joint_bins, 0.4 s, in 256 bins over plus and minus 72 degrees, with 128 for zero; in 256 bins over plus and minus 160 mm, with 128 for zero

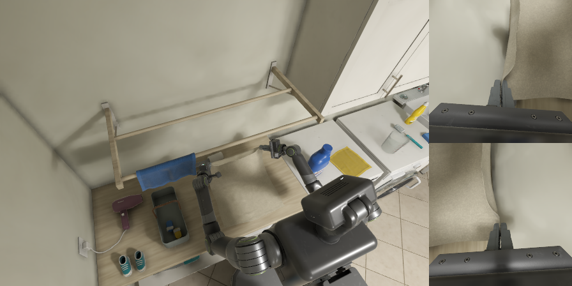R joints 23 13 90 44 -58 76, 672 -175 199, 72 50 -48, 56 0 83, 2. L joints 23 13 90 44 -58 76, 671 174 197, 72 -51 -48, -56 0 -83, 2. Torso joints 915. Camera -26 418 1360, 57 -23 -79, -37 -93 0

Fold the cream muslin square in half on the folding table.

140 121 90 118 147 121 0 140 121 90 118 146 121 0 128
